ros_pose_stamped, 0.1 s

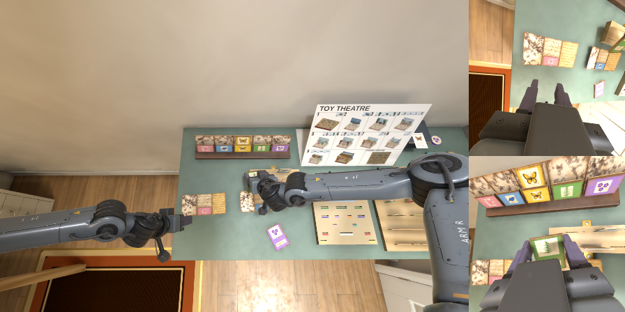R 437 -83 103, 54 20 -82, 17 -98 -13, 64. L 266 180 136, 17 -31 -94, 0 -95 31, 36. Base. Head 0 69. Camera 216 0 891, 36 0 -93, 0 -100 0
right_pose: {position: {x: 0.4372, y: -0.0827, z: 0.1034}, orientation: {x: -0.951, y: -0.060, z: -0.292, w: 0.086}}
right_gripper: {position: 0.0636}
left_pose: {position: {x: 0.2664, y: 0.1796, z: 0.1364}, orientation: {x: 0.984, y: 0.015, z: 0.085, w: 0.157}}
left_gripper: {position: 0.0356}
base: {forward: 0.0000, left: 0.0000, turn_left: 0.000}
head: {pan: -0.002, tilt: 1.200}

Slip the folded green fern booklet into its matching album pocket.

right_pose: {position: {x: 0.4855, y: -0.0978, z: 0.1180}, orientation: {x: -0.935, y: -0.037, z: -0.347, w: 0.065}}
right_gripper: {position: 0.0597}
left_pose: {position: {x: 0.2664, y: 0.1796, z: 0.1360}, orientation: {x: 0.984, y: 0.015, z: 0.085, w: 0.157}}
base: {forward: -0.0002, left: 0.0001, turn_left: 0.000}
